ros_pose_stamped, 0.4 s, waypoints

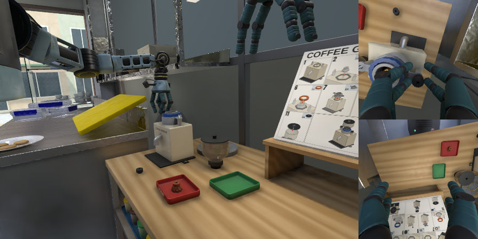R 564 -78 389, 0 0 -100, 0 100 0, 112, tips 19 -66 131, 19 66 131, -19 66 131, -19 -66 131. L 501 492 205, -8 -3 -100, -36 93 0, 21, tips 19 19 131, 19 -18 131, -19 -20 131, -19 20 131. Base. Camera 256 -387 324, 35 92 -18, 93 -36 -6
right_pose: {position: {x: 0.5645, y: -0.0780, z: 0.3890}, orientation: {x: 0.000, y: -1.000, z: 0.001, w: 0.001}}
right_gripper: {position: 0.1117}
right_thumb: {thumb_x: 0.0186, thumb_y: -0.0658, thumb_z: 0.1312}
right_index: {index_x: 0.0186, index_y: 0.0657, index_z: 0.1312}
right_middle: {middle_x: -0.0186, middle_y: 0.0657, middle_z: 0.1312}
right_ring: {ring_x: -0.0186, ring_y: -0.0657, ring_z: 0.1312}
left_pose: {position: {x: 0.5014, y: 0.4917, z: 0.2051}, orientation: {x: 0.181, y: -0.983, z: 0.009, w: 0.041}}
left_gripper: {position: 0.0205}
left_thumb: {thumb_x: 0.0186, thumb_y: 0.0186, thumb_z: 0.1308}
left_index: {index_x: 0.0186, index_y: -0.0181, index_z: 0.1311}
left_middle: {middle_x: -0.0186, middle_y: -0.0201, middle_z: 0.1310}
left_ring: {ring_x: -0.0186, ring_y: 0.0195, ring_z: 0.1314}
base: {forward: 0.0000, left: 0.0000, turn_left: 0.000}

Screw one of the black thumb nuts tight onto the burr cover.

right_pose: {position: {x: 0.5643, y: -0.0779, z: 0.3891}, orientation: {x: 0.000, y: -1.000, z: 0.001, w: 0.001}}
left_pose: {position: {x: 0.5017, y: 0.5050, z: 0.2051}, orientation: {x: -0.182, y: -0.983, z: -0.008, w: 0.040}}
left_gripper: {position: 0.0000}
left_thumb: {thumb_x: 0.0186, thumb_y: 0.0054, thumb_z: 0.1253}
left_index: {index_x: 0.0186, index_y: 0.0034, index_z: 0.1213}
left_middle: {middle_x: -0.0186, middle_y: 0.0038, middle_z: 0.1207}
left_ring: {ring_x: -0.0186, ring_y: -0.0045, ring_z: 0.1208}
base: {forward: -0.0001, left: 0.0000, turn_left: 0.000}
